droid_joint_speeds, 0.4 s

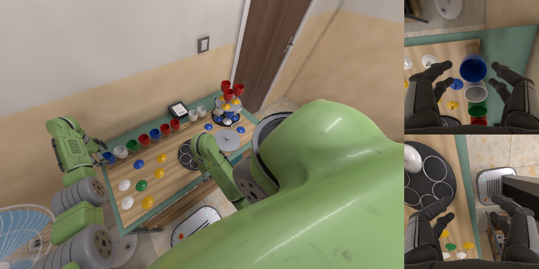R joints -3 -61 67 106 120 149 -50, 285 -185 958, 0 0 -100, -99 12 0, 73, tips 18 -44 147, 18 44 147, -18 44 147, -18 -44 147. L joints 1 41 19 41 137 125 -52, 662 211 956, 0 0 -100, 99 -12 1, 72, tips 18 44 147, 18 -44 147, -18 -44 147, -18 44 147. Torso joints 783. Base. Camera 92 -41 1619, 47 -33 -82, -57 -82 0

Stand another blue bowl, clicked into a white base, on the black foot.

[0.00, 0.00, 0.00, 0.00, 0.00, 0.00, 0.00, 0.42, 0.000, 0.000, 0.000, 0.000, 0.000, 0.000, 0.000, 0.000, 0.000, 0.000, 0.000, 0.000, -0.01, 0.10, -0.17, -0.07, 0.11, -0.20, 0.13, 0.51, 0.000, -0.012, 0.001, 0.000, 0.014, -0.001, 0.000, 0.014, -0.001, 0.000, -0.014, -0.001, 0.000, 0.000, 0.000, 0.000]
